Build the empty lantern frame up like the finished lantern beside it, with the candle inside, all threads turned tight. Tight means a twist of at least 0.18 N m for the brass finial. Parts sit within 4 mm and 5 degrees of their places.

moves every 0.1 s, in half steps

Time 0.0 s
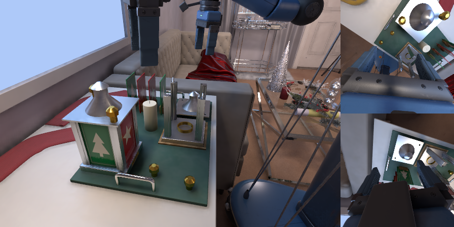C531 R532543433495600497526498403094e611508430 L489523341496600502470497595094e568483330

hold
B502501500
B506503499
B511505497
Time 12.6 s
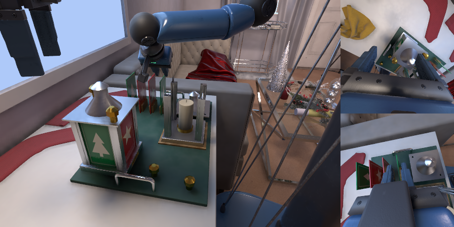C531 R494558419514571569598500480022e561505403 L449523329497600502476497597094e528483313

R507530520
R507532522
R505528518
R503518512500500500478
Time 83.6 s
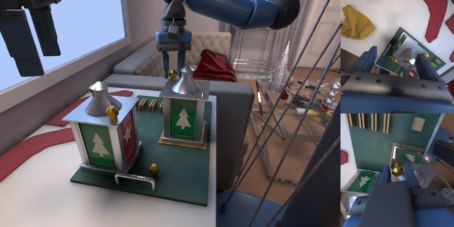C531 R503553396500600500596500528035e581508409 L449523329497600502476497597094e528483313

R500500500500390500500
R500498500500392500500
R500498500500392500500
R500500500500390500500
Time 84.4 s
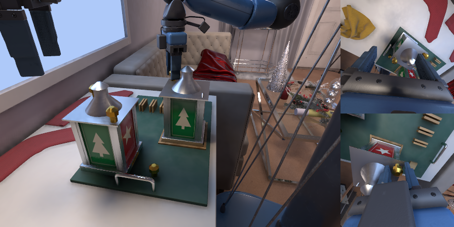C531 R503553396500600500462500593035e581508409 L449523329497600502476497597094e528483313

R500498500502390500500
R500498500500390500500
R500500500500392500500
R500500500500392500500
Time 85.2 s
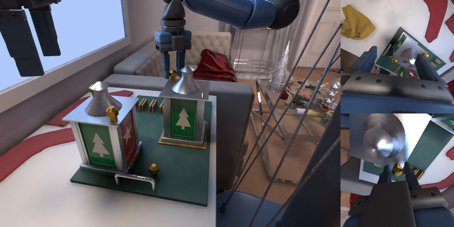C531 R503553396500600500412500453035e581508409 L449523329497600502476497597094e528483313

R500500500500390500500
R500500500500398500500
R500498500500438500500
R502500500500478500500
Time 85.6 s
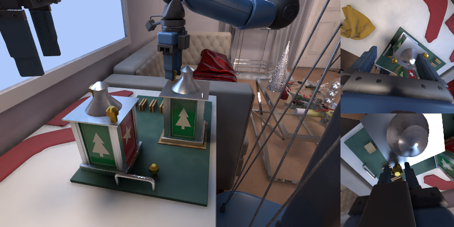C531 R503553396501600500453500412035e581508409 L449523329497600502476497597094e528483313

R500500500
R500500500500500502480
hold
hold
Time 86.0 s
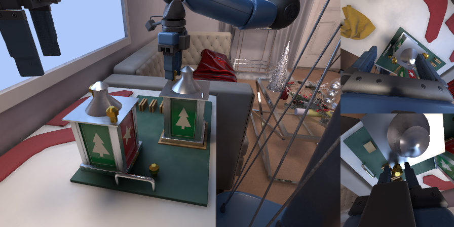C531 R503553396500600500454500411033e581508409 L449523329497600502476497597094e528483313

hold
hold
hold
R500498500500508500500
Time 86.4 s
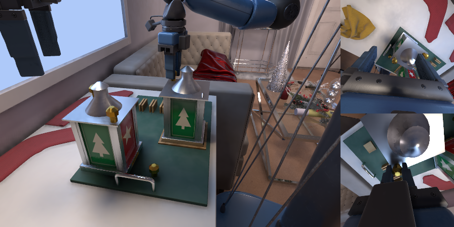C531 R503553396500600500453500412024e581508409 L449523329497600502476497597094e528483313

R500498500500548498500
R500498500500588500500
R500498500500604500500
R500498500500608500500
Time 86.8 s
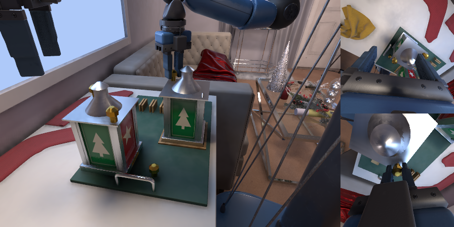C531 R503553396500600500409500458024e581508409 L449523329497600502476497597094e528483313

R500498500500610500500
R500498500500610500500
R500498500500610500500
R500498500500610500500
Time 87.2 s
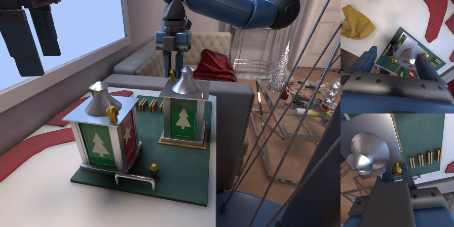C531 R503553396500600500408500540024e581508409 L449523329497600502476497597094e528483313

R500498500500610500500
R500498500500608500500
R500498500500608500500
R500498500500610500500
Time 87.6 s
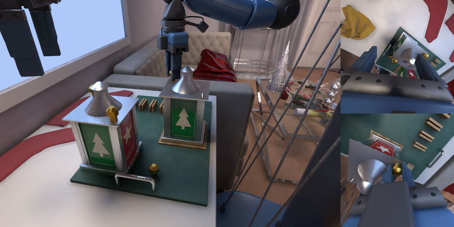C531 R504553396500600500468500595024e581508409 L449523329497600502476497597094e528483313

R500498500500610500500
R498498500500610500500
R498498500500610500500
R500498500500608500500
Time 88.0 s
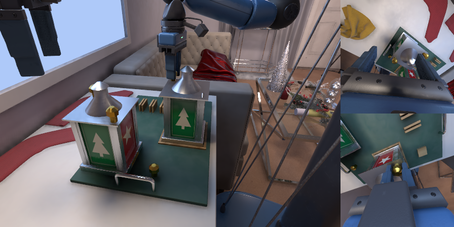C531 R504553395500600500549500587024e581508409 L449523329496600502476497597094e528483313

R500498500500608500500
R500498500500610500500
R500498500500610500500
R500498502500610500500
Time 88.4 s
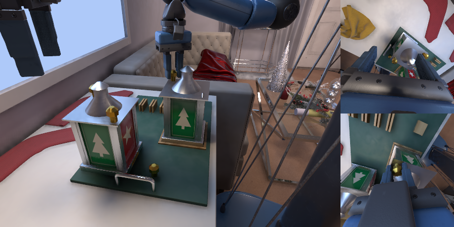C531 R503553395500600500598500522024e581508409 L449523329497600502476497597094e528483313

R500498502500610500500
R500498502500610500500
R500498502500608500500
R500498500500608500500
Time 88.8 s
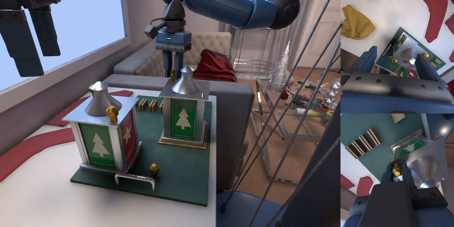C531 R503553395500600500582500443024e581508409 L449523329497600502476497597094e528483313

R500498500500610500500
R500498500500602500500
R500498500500562500500
R500498500500522500500
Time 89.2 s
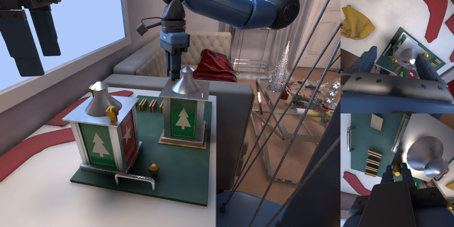C531 R503553395500600500536500407024e581508409 L449523329497600502476497597094e528483313

hold
hold
R502498500500500500511
hold
hold
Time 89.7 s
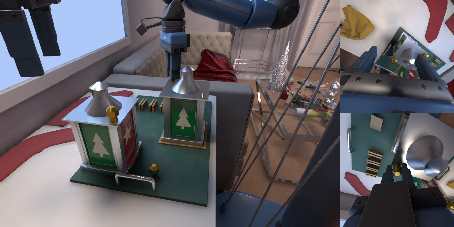C531 R503553395500600500535500406031e581508409 L449523329497600502476497597094e528483313

hold
R500498500500492500500
R500498500500452500500
R500500500500412500500
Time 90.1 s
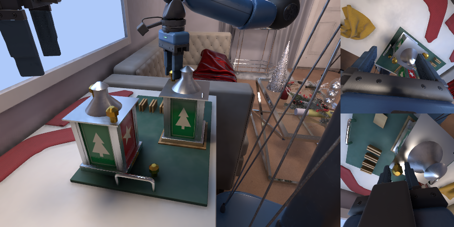C531 R503553395500600500557500418035e581508409 L449523329496600502476497597094e528483313

R500500500500396500500
R500500500500392500500
R500500500500390500500
R502500500500390500500
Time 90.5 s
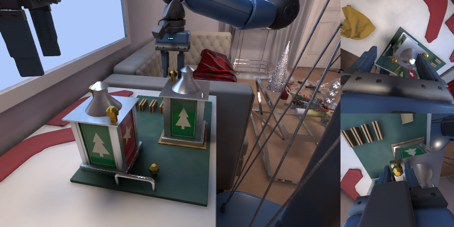C531 R503553395500600500599500487035e581508409 L449523329497600502476497597094e528483313

R502498500500390500500
R500498500500392500500
R500500500500392500500
R500500500500390500500
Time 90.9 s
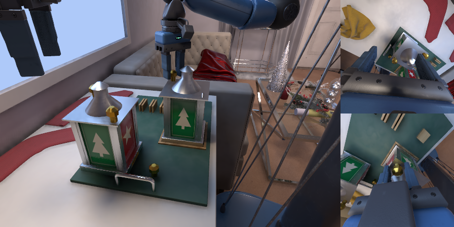C531 R503553395500600500576500565035e581508409 L449523329497600502476497597094e528483313

R500500500500390500500
R500500500500392500500
R500498500500390500500
R500498500500390500500
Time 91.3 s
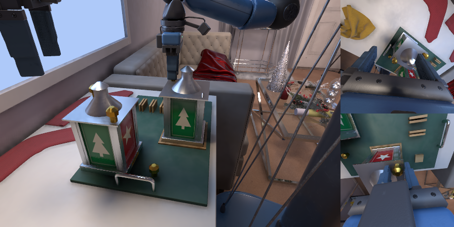C531 R503553395500600500502500600035e581508409 L449523329497600502476497597094e528483313

R500500500500392500500
R502500500500392500500
R502500500500390500500
R500500500500390500500
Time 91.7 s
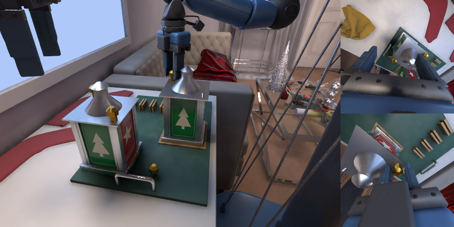C531 R503553395500600500427500569035e581508409 L449523329497600502476497597094e528483313

R500500500500392500500
R500498500500392500500
R500498500500390500500
R500500500500390500500
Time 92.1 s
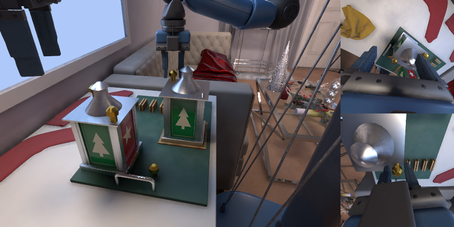C531 R503553395500600500400500492035e581508409 L449523329497600502476497597094e528483313

R500500500500390500500
R500498500500390500500
R502498500500392500500
R502500500500400502500
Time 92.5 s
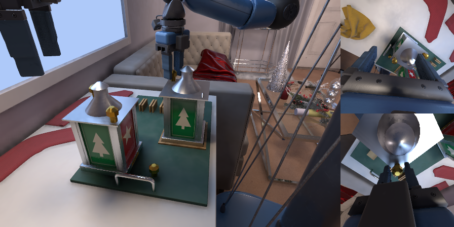C531 R503553396500600500438500422035e581508409 L449523329497600502476497597094e528483313

R500500500500438500500
R500500500500478500500
hold
R500500500500500500480
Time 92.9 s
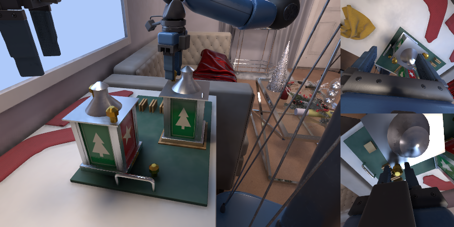C531 R503553396500600500454500411035e581508409 L449523329497600502476497597094e528483313

hold
hold
hold
R500498500500508500500
